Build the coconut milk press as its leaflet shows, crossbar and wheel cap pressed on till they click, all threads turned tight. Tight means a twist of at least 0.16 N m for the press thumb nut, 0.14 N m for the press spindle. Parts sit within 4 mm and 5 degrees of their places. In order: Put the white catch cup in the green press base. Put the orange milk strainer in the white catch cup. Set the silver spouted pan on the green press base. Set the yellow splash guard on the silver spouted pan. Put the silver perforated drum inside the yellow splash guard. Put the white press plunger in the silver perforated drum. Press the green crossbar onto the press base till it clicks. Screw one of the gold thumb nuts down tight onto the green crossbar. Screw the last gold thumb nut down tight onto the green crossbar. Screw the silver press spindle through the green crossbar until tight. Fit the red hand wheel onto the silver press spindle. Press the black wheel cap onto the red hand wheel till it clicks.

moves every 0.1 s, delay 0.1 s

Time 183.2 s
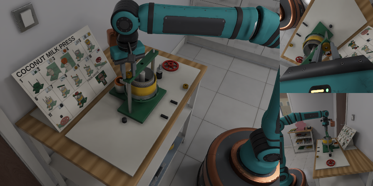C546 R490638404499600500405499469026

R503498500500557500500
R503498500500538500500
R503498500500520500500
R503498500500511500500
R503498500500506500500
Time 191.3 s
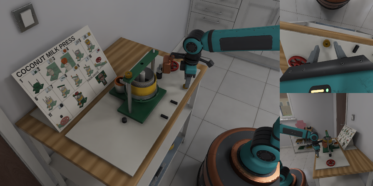C546 R559687446500600500487500401048

R499520499
R499521500500500501500
R500515500
hold
hold
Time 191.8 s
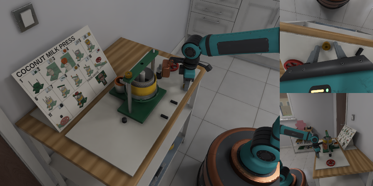C546 R558694446500600500487500401048

hold
R501499499500500500460
R501499499500500500460
R501499499500500500460
R501499500500500500475
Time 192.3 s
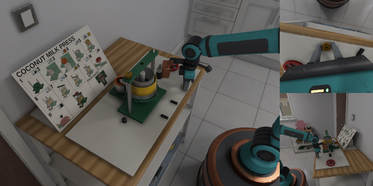C546 R558695446500600500487500401025

hold
hold
R500491500
R500481499501498500500
R500464499501489500500
R501450499500478500500
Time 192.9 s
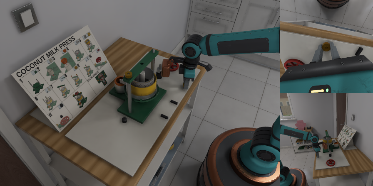C546 R558692446500600500488500401025

R501440500500466500500
R501435500500458500500
R501433500500454500500
R501431499500452500500
R501431499500452500500
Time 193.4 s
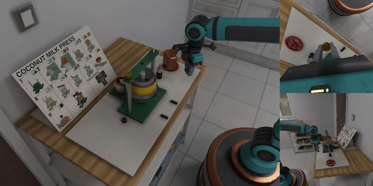C546 R558668446499600500537501407025

R500432499500452500500
R499433500500452499500
R497436500500451499500
R491442499500451499500
R483450498500451500500
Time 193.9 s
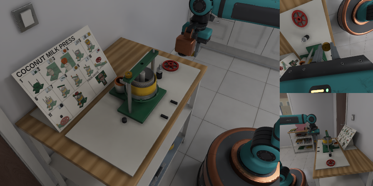C546 R558642446499600500586500450025

R472461498500451500500
R461471498500451500500
R450483497500452499500
R442491496500452500500
R437497495500452500500
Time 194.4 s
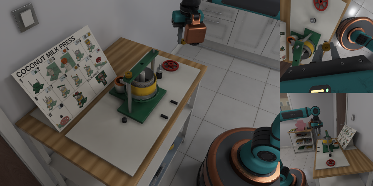C546 R544629446500600500599500515025

R436500495500451500500
R440503496500453500500
R447506496500456500500
R461508497500464501500
R476509498500473501500
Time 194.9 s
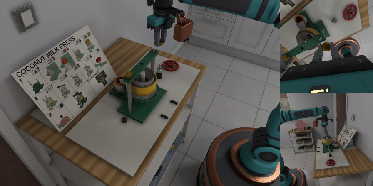C546 R520630444501600500570500571025

R489506499
R497503500500493500500
hold
R501499500
hold
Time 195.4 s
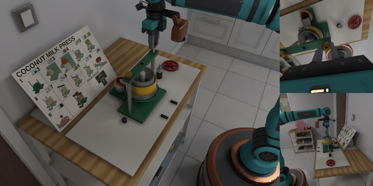C546 R515632444501600500556500583025

hold
R502504500
R503509501
R503513501500500501500
R503513501
R502509500
R501506500500504500500
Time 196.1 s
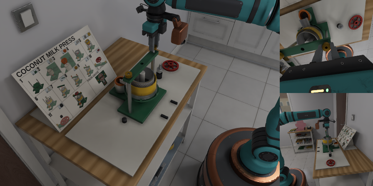C546 R516635444500600500556500583025

R501501500500523500500
R501500500500545500500
R501500500500564500500
R501500500500573500500
R500501500500576500500
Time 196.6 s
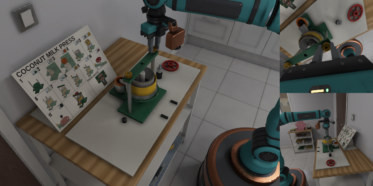C546 R516637444500600500582500558025

R500501500500576500500
R500501500500576500500
R500501500500576500500
R500501500500576500500
R500501500500576500500
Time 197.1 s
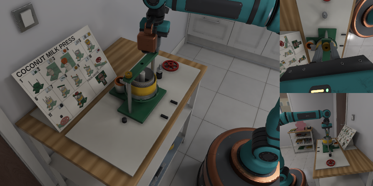C546 R516637444500600500591500459025

R500501500500576500500
R500501500500576500500
R500501500500577500500
R501501500500577500500
R501501500500577500500
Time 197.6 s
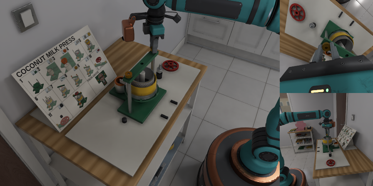C546 R515637444500600500511500401025

R501501500500576500500
R501501500500576500500
R501501500500576500500
R501501500500576500500
R501501500500576500500
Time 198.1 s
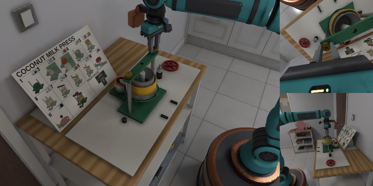C546 R516637444500600500420500440025

R501501500500576500500
R501501500500576500500
R501501500500576500500
R501501500500577500500
R501501500500577500500
